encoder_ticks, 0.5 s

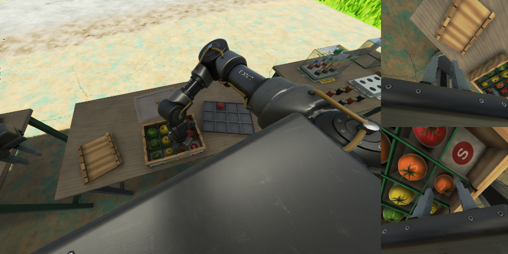R joints 82 11 -119 117 -66 -21 70, 360 -108 68, 1 0 -100, -83 -56 0, 48. L joints 123 51 -124 117 -74 15 -5, 461 370 307, 0 0 -100, 40 -92 0, 26. Torso joints 851. Base. Head -28 59. Camera 110 -31 710, 45 -23 -86, -46 -89 0
2978,2173,699,3383,1292,1809,2846,48,3451,2623,634,3377,1205,2217,1996,26,851,0,0,2048,1735,2725

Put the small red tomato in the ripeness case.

3086,2312,732,3471,1273,1898,2789,60,3452,2621,635,3376,1204,2219,1997,26,850,0,0,2048,1735,2725
